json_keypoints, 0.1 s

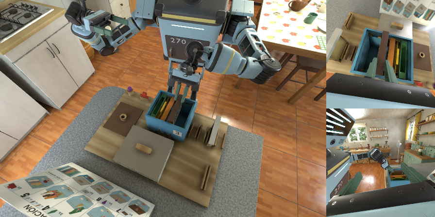R 396 -253 379, 13 99 -7, 98 -11 16, 110. L 531 53 170, 62 -8 -78, -13 -99 0, 21. Base. Camera 958 111 743, -52 -17 -84, -28 96 -2
{"right": {"points": [380.9, -371.5, 387.6, 332.2, -245.4, 368.9, 459.7, -260.1, 389.7]}, "left": {"points": [456.6, 62.9, 263.2, 528.5, 32.6, 169.8, 534.0, 73.2, 169.8]}, "base": [0.0, 0.0, 0.000]}

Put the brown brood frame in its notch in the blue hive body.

{"left": {"points": [456.5, 62.9, 261.1, 529.9, 42.8, 167.8, 532.6, 62.9, 167.8]}}
